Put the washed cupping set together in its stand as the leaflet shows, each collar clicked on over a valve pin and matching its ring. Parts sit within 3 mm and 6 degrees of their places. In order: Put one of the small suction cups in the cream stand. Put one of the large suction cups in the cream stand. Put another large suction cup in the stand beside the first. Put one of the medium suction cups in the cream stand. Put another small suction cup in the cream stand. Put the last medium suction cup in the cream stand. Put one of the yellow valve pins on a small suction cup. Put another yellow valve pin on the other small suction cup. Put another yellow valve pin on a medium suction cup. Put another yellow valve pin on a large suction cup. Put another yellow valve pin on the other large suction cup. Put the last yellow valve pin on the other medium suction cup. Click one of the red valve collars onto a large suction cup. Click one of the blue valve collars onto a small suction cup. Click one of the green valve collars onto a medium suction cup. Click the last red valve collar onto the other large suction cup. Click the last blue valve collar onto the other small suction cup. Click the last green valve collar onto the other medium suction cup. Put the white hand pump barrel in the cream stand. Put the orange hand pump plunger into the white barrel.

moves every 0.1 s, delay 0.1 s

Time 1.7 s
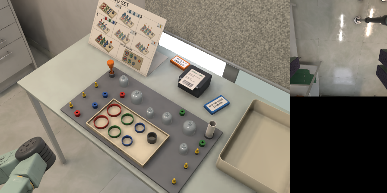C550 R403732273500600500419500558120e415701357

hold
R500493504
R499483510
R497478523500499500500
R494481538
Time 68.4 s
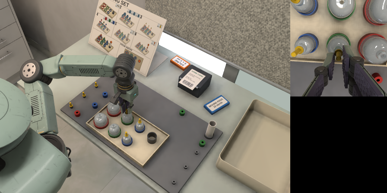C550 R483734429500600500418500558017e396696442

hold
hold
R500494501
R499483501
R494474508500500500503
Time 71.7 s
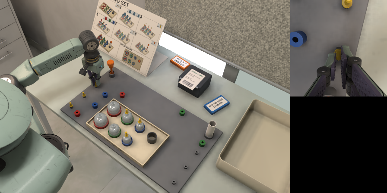C550 R443748480500600500414500550007e369707432

hold
hold
R500488500
R502476497
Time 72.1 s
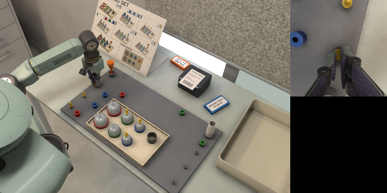C550 R443747480500600500414500550007e369707432

R510470484
R519474470
R525478460
R527483457e508483499
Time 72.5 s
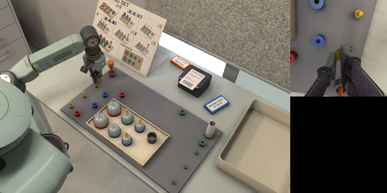C550 R448736472500600501414500550007e371701432

R528485455
R527485456
R526486457
R526487459
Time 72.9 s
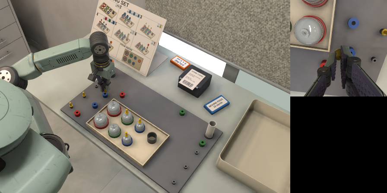C550 R459730454500600501414500550007e375694431

R521492468
R514498479
R506500490
R502500497
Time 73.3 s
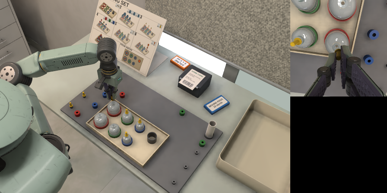C550 R467727442500600500414500550007e380689432

hold
hold
R500504500e499499499
R500508499e498500499
R500509499
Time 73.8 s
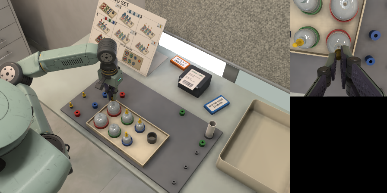C550 R467727442500600500414500550007e380689433

R501508500
R500508501
R500508500
R500505500
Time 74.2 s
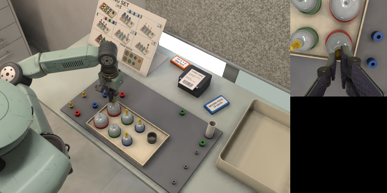C550 R467731442500600500414500550007e380690433

hold
hold
R500501500500500500512
hold
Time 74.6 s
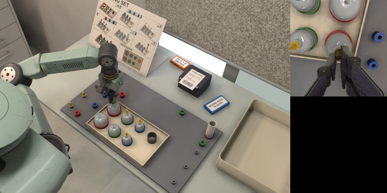C550 R467732442500600500414500550007e380691433

hold
R500500500
hold
hold
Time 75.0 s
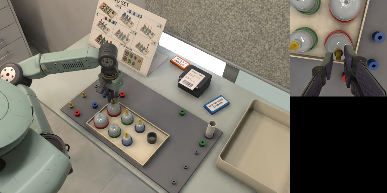C550 R467733442500600500414500550019e379691433

R499493500
R498481501
R490473506500500500503
R477474514
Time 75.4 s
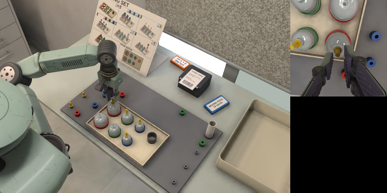C550 R467727442500600500414500550019e380690432

R465486521
R457502526e470514487
R455514528e468515484
R454518529e467507477
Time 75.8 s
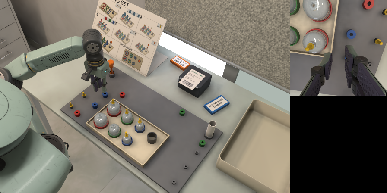C550 R452724451501600500414501550022e371692428

R455520528e471507478
R458523525e475513483
R469526519
R482526511
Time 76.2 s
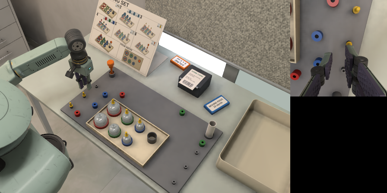C550 R434733462500600499414501550022e359697420

R493520504
R498509501
hold
R500500500
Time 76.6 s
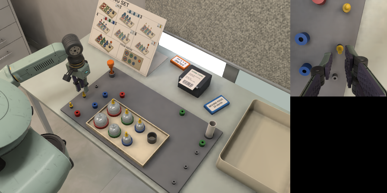C550 R430739464500600500414500551022e356702419

hold
R501505501
R500514503
R500519504
R499518502
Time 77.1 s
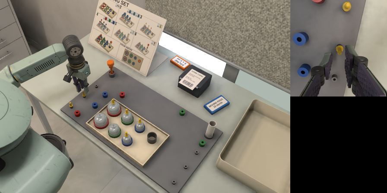C550 R430742464500600500414500550022e355703419

R500513500500500500478
R500507500
hold
hold
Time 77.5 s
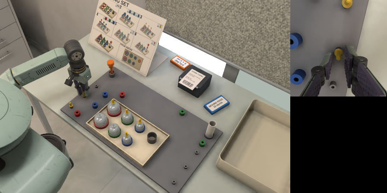C550 R430748465500600500414500550019e355706419

hold
hold
hold
hold
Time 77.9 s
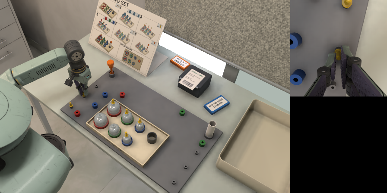C550 R430748465500600500414500550007e355706419

R500488499
R502476496
R510471484
R519474470
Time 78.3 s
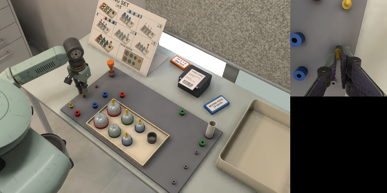C550 R431743464500600500414500550007e355704419

R525478460
R527482456e508480499
R528485454e510479500
R528485455e512479501
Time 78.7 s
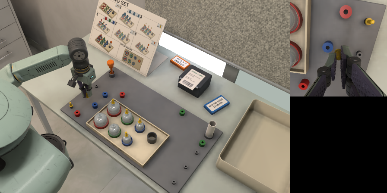C550 R440734450500600501414500550007e358696419

R527485456e514480503
R525487459e515481503
R520493467e513487504
R514498477e511498508
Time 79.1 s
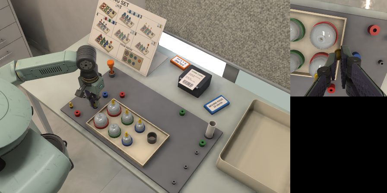C550 R451727432500600501414500550007e364687419

R507500489e506504508
hold
R500501500500500500500
R500501500
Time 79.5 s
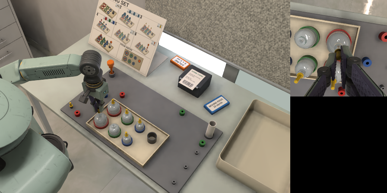C550 R455727426500600500414500550007e367687422

hold
R500503500
R500507499
R500509499
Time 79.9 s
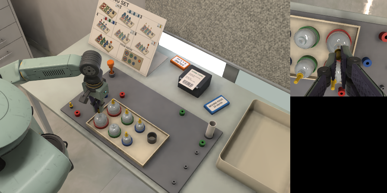C550 R455727426500600500414500550007e367687422

R500509500
R500508501
R500508500
hold
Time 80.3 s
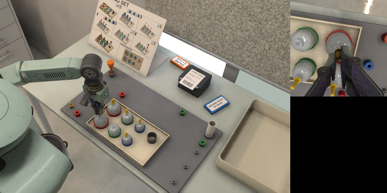C550 R455731426500600500414500550007e366689422

hold
hold
R500500500500500500512
hold
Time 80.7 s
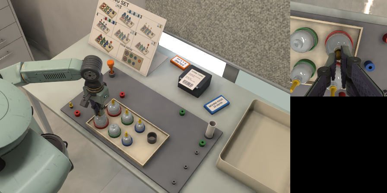C550 R455732425500600500414500550007e366689423

hold
hold
hold
hold
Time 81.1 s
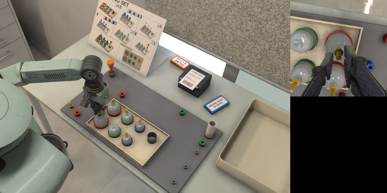C550 R455732425500600500414500550019e366689423

R500493501
R499480501
R493473504500500500503
R483475510500499500500e490497489
R471489518500498500500e480508486
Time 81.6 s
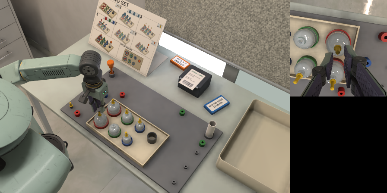C550 R454726426500600500414500550019e366688422

R462507524500497500500e473521485
R458520527500497500500e468520477
R456524528500497500500e469514470
R456523527500497501500e472507467
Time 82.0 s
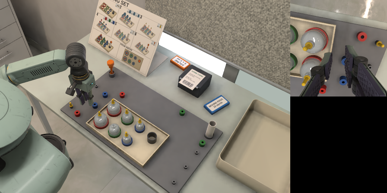C550 R439727435501600500412501547022e356694414

R456523527501497501500e477505468
R463521524501497501500e482507476
R474518517e488511487
R484514510
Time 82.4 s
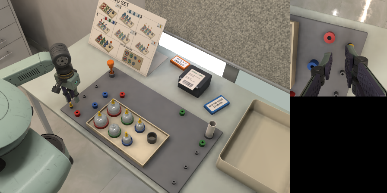C550 R422736446500600500410500543022e346697402

R494506504
hold
hold
hold
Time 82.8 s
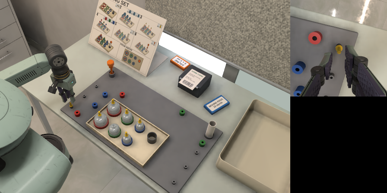C550 R418739448500600500410500543022e344700401

R500509501
R500518503
R500521503
R500516501500500500478
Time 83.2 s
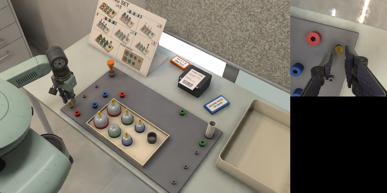C550 R418743449500600500410500543022e344702401

R500509500
R500504500
hold
hold
